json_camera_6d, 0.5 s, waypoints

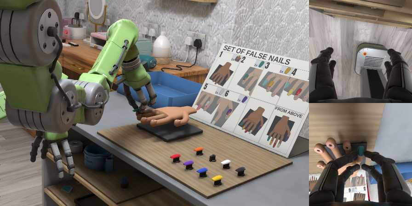R -36 6 1318, 22 78 59, -64 -34 69, 13, tips 18 -14 147, 18 16 147, -18 9 145, -18 -9 145. L -306 184 1245, -7 96 29, 72 25 -65, 126, tips 18 74 147, 18 -74 147, -18 -74 147, -18 74 147. Base. Camera 1246, 7 -95 -29
{"right": {"position": [-0.036, 0.006, 1.318], "rotation": [-0.739, 0.524, -0.422, -0.637, -0.343, 0.690], "gripper": 0.013, "thumb": [0.018, -0.014, 0.147], "index": [0.018, 0.016, 0.147], "middle": [-0.018, 0.009, 0.145], "ring": [-0.018, -0.009, 0.145]}, "left": {"position": [-0.306, 0.184, 1.245], "rotation": [0.692, -0.157, 0.704, 0.718, 0.249, -0.650], "gripper": 0.126, "thumb": [0.018, 0.074, 0.147], "index": [0.018, -0.074, 0.147], "middle": [-0.018, -0.074, 0.147], "ring": [-0.018, 0.074, 0.147]}, "base": [0.000, 0.000, 0.000]}

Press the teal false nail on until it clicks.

{"right": {"position": [-0.034, -0.003, 1.315], "rotation": [-0.753, 0.516, -0.408, -0.630, -0.390, 0.671], "gripper": 0.020, "thumb": [0.018, -0.018, 0.147], "index": [0.018, 0.018, 0.147], "middle": [-0.018, 0.016, 0.146], "ring": [-0.018, -0.016, 0.146]}, "left": {"position": [-0.306, 0.184, 1.245], "rotation": [0.692, -0.157, 0.704, 0.718, 0.250, -0.650], "gripper": 0.126, "thumb": [0.018, 0.074, 0.147], "index": [0.018, -0.074, 0.147], "middle": [-0.018, -0.074, 0.147], "ring": [-0.018, 0.074, 0.147]}, "base": [0.000, 0.001, 0.000]}
